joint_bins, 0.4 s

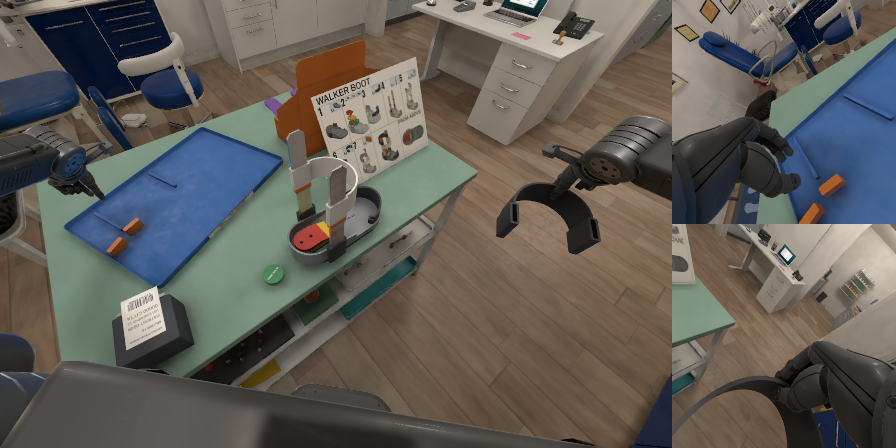R joints 99 66 -109 98 55 -67 78, 570 -397 241, 0 0 -100, 82 -57 0, 0, tips 13 33 104, 21 42 105, 5 44 105, -8 36 47, -19 35 42. L joints 96 73 -123 65 64 -52 80, 490 664 165, 0 0 -100, -35 -94 0, 22, tips 12 -22 105, 20 -57 106, 6 -57 105, -8 -34 55, -18 -33 50. Torso joints 839. Base. Head 8 54. Camera 126 11 660, 58 8 -81, 14 -99 0

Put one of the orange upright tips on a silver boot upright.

125 128 131 128 127 128 128 2 128 128 128 128 128 128 128 129 129 128 128 128 128 128 128 125 129 132 128 127 128 128 72 128 128 128 128 128 128 128 128 128 128 128 128 128 128 128 97 128 128 128 128 128
